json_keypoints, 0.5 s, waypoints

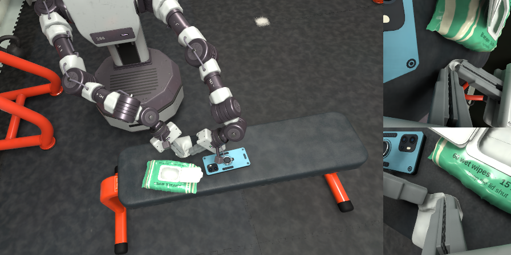R 648 212 396, 39 44 -81, 52 -83 -20, 1. L 644 239 402, -5 -76 -65, -15 -63 76, 2. Camera 1094 235 1301, -53 3 -85, 16 98 -7
{"right": {"points": [601.5, 158.8, 492.8, 642.3, 220.6, 397.7, 653.4, 202.7, 393.4]}, "left": {"points": [650.6, 330.8, 479.3, 642.6, 232.5, 410.0, 645.9, 246.2, 393.6]}}

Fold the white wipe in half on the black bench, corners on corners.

{"right": {"points": [603.3, 158.2, 489.8, 642.5, 218.2, 393.0, 655.7, 203.4, 391.2]}, "left": {"points": [650.5, 331.0, 479.4, 642.5, 233.0, 409.8, 645.8, 246.2, 393.9]}}
